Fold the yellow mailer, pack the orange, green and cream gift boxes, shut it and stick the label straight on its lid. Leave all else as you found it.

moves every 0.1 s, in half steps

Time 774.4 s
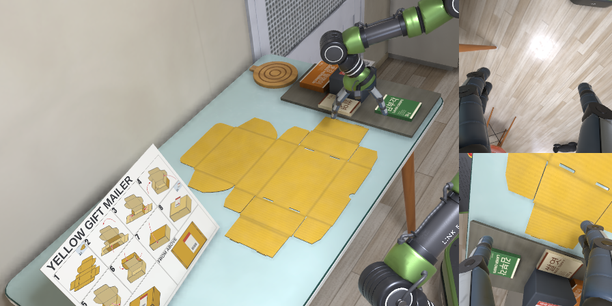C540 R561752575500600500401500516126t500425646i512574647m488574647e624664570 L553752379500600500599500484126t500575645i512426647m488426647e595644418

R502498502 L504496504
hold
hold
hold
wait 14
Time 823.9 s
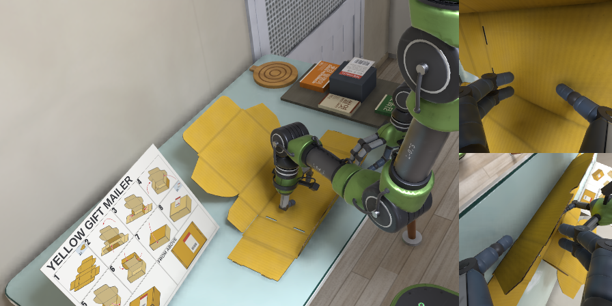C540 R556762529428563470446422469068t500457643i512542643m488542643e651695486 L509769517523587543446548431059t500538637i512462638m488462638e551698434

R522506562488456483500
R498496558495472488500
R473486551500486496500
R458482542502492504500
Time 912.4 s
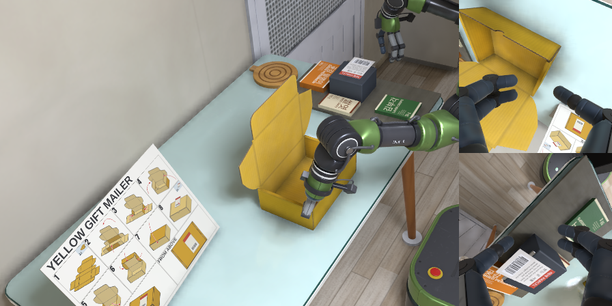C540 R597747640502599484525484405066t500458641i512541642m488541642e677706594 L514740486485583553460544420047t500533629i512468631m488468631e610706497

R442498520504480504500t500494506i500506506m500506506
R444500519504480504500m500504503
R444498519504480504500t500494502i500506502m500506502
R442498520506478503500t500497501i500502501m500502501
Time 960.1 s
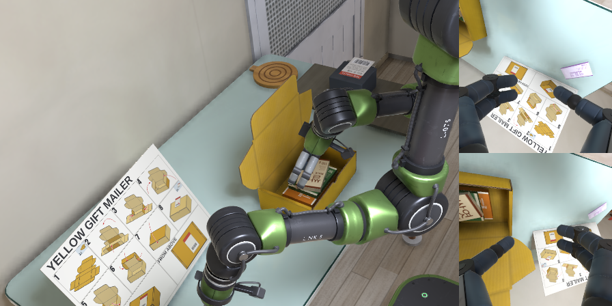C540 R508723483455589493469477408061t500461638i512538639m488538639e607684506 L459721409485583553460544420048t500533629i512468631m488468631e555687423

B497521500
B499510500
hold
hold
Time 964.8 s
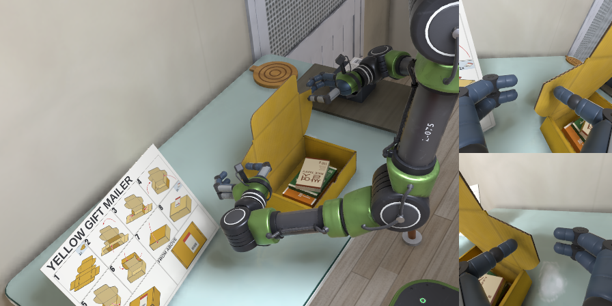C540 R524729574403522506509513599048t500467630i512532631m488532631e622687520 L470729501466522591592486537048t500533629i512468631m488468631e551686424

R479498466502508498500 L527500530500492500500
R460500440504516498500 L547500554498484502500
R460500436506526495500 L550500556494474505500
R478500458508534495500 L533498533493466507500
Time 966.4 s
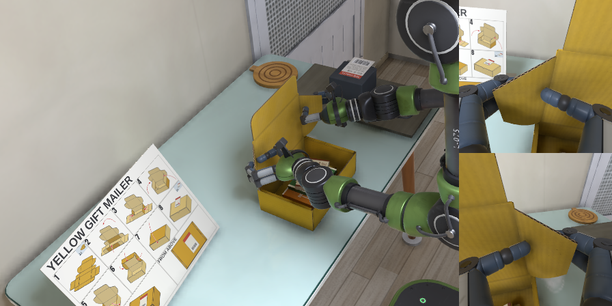C540 R520731562430523568569497572018t500485621i512519626m488521628e644686503 L480731508415523547549503587018t500515622i512481627m488478628e575686409

R493498489t500505501i500493500m500490498 L507498511504504504500t500494500i500507499m500511497
R493498489502496504500t500503503 L507498511504504504500t500496501i500506500m500509498
R491500489502496504500t500502503i500495500m500492499 L507498511504504504500t500497502i500506500m500508499
R491500489503494506500t500502502i500495499 L509498511504504504500t500497501i500506499m500508498
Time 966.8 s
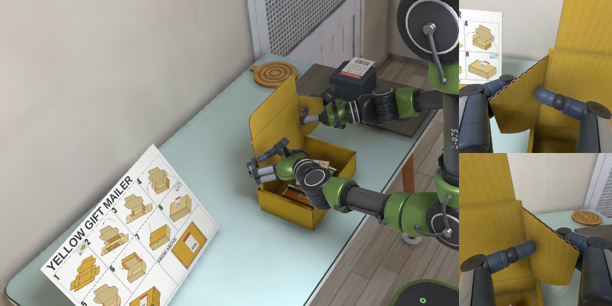C540 R518731561428520566567497574005t500492622i512513627m488515628e643686504 L481731510416520550552502586005t500508622i512487627m488485628e574686410

R491500489503494506500 L511500511504506504500m500506498
R491498489503494506500t500504499i500493498m500492497 L511500513504506504500t500496499i500508497m500509497
R491498487t500504499m500492497 L509500513504506504500t500496499i500508497
R491498487503496506500t500505498i500492497m500491496 L509498513504504504500t500494498i500509497m500510496
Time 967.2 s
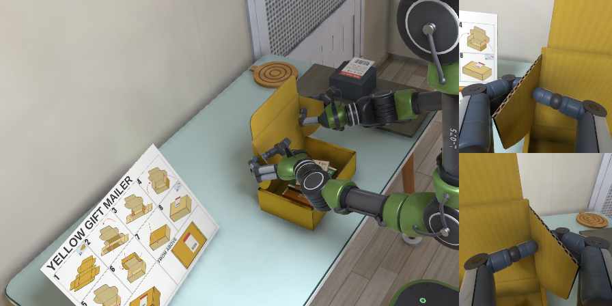C540 R517731559425517564565499576000t500495622i512511628m488512628e642686504 L482731512417517554554501584000t500505622i512490627m488489627e573686411

R491498485503494506500t500505497i500491496m500491496 L511498513504504504500i500509496m500510496
R491498487t500507496i500489495m500489495 L511498513502504504500t500493497i500511496m500511496
R491498489t500507496i500488495m500489496 L509498511t500493496i500512495
R493498491500498502500 Li500513494m500512495
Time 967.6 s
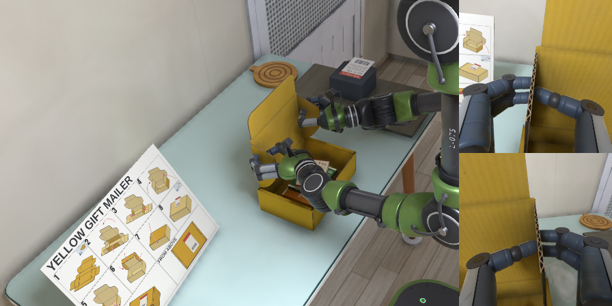C540 R516731558423514562563499578000t500496623i512511629m488511628e641686505 L483730513418515555556500583000t500504623i512489629m488489628e573686411

Ri500487493m500488495 Lt500493495
Rt500507495 L507500507i500514492
Ri500486492m500487494 L507500507502502500500
hold
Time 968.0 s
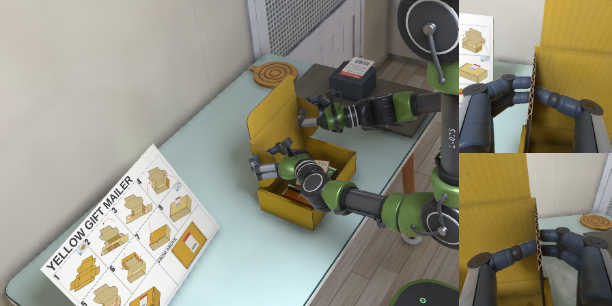C540 R516731558423514562563500578000t500497624i512512629m488512629e641686505 L483730514418514556556500583000t500503624i512488629m488488629e573686411

Li500513493
R499500492 L509500505500502502500
R510502483502496502500 L522502496502504502500
R524506474502492504500 L535506487504508504500
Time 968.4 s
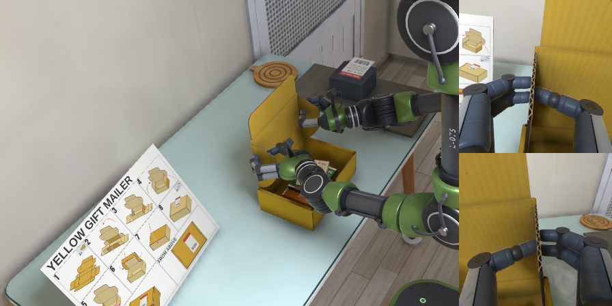C540 R517731557423514562562499578000t500497624i512512629m488512629e641686505 L484730513419513556557500582000t500503624i512488630m488488629e573686411

R535510465503490506500 L544510478504510504500
R537514462503488508500i500487493 L548516475505512506500
R537520462503488508500 L548522475505512506500i500514493
R535526465505488506500 L544526478505512506500m500514492
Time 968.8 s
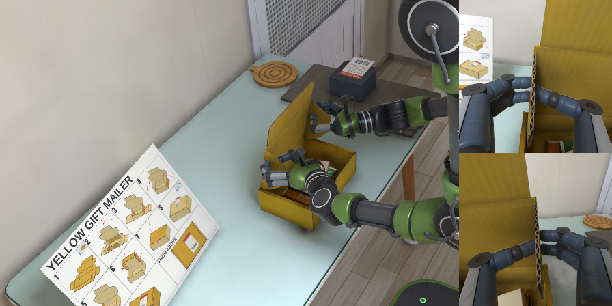C540 R523733552419509557558501582000t500497624i512512629m488512631e646685502 L491732508422509562562500579000t500503624i512487630m488488631e577685408

R533530465505488506500 L542530478504512504500
R533534467505488506500 L542534480504512504500
R529538469503488506500m500486491 L540538480504510504500
R527540469502488504500 L537542484504510504500
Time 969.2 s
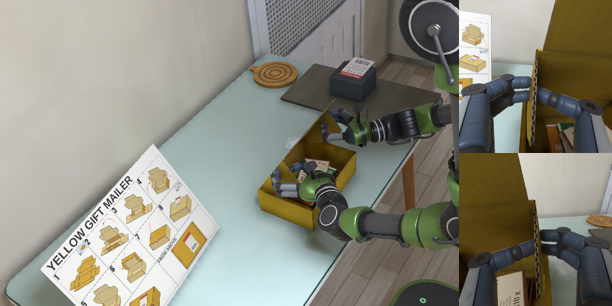C540 R529738548415504552552500585000t500497624i512513629m488513631e647685501 L497738504425505566566499575000t500503623i512487630m488487631e579685407

R523542472502488504500 L533544485502512504500
R520546474502488504500 L529546487502512504500
R516548478503488506500 L525548492502512504500
R514546481502490504500 L524548494504512504500
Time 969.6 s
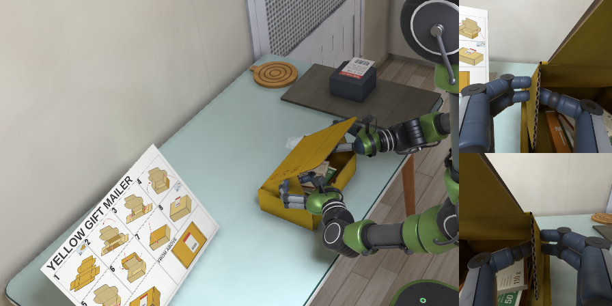C540 R533745544412501547547500588000t500497624i512513629m488513632e645685501 L502745501429501570570500571000t500503624i512487630m488487632e578685409

R507534485502492502500 L516536498
hold
R497508492
hold
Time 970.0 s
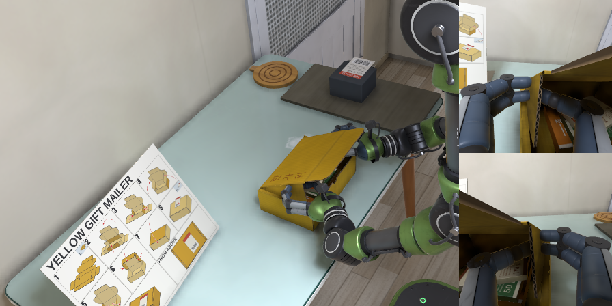C540 R534748544411499546546500589000t500496624i512513629m488513632e642686502 L503748500430499572572500570000t500504624i512487630m488487632e576686412

hold
Rt500506496i500489496m500489493
Rt500502499i500496499m500496498
Rt500499500i500501500m500501500
Rt500498500i500502500m500502500
Rt500496500i500502500m500503500
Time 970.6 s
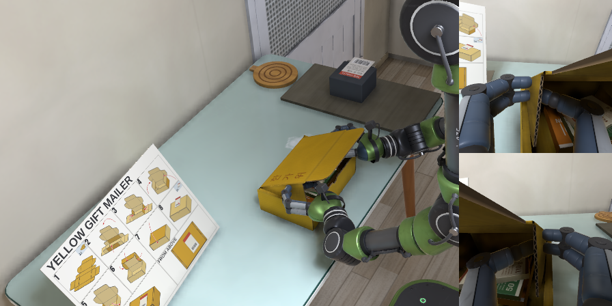C540 R534748543411500545545500589005t500495624i512517630m488517633e642686502 L503748500430499572572500570000t500504624i512487630m488487632e576686412

Rt500495500i500502499m500503499
Rt500488503i500505500m500505498
R498500498t500488504i500506500
Rt500490504i500506501m500502498
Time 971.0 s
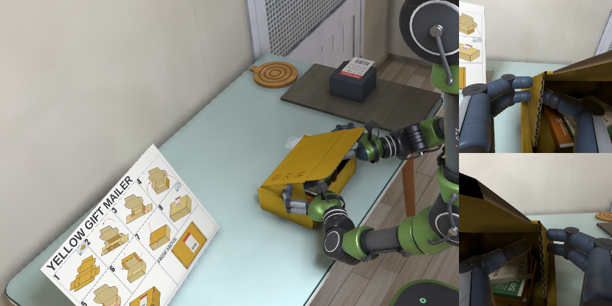C540 R534748543411500545545500589022t500484627i512523630m488523631e642686502 L503748501431499572572500569000t500505624i512488630m488488632e575686412

Rt500494503m500500498
R504500498498500498500t500496502i500501501
R523500490489502485500i500497500
R544498482479506470500t500501500i500499500m500500499
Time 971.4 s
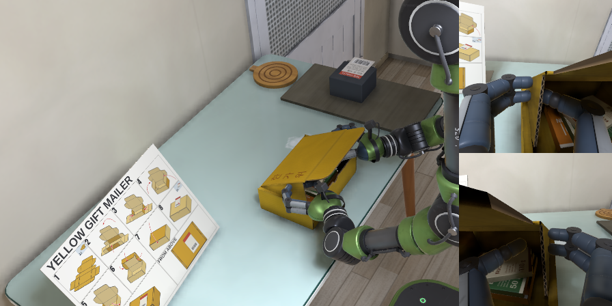C540 R534748542411503545545501589028t500479629i512525631m488523630e643685501 L503748501431499572572500569000t500505624i512488630m488488631e575686412

R562496476472508458500t500503499i500498499m500498500
R568492479470512455500t500499500i500497500m500498501 Lt500491493i500513493m500513491
R567492488471516453500 L504502500
R562492498473518452500
